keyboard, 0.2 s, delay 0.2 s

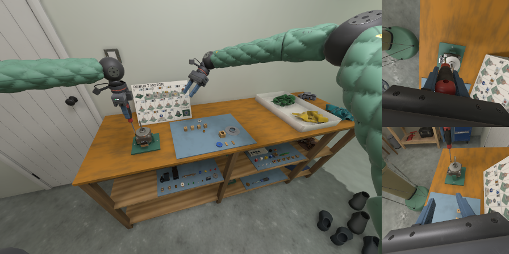R -15 299 671, -58 70 -42, -58 0 81, 50. L -311 349 533, 0 100 0, -18 0 98, 33. Camera 1460, 0 63 78, 100 0 0

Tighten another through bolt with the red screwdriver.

L> d1 f5 x14
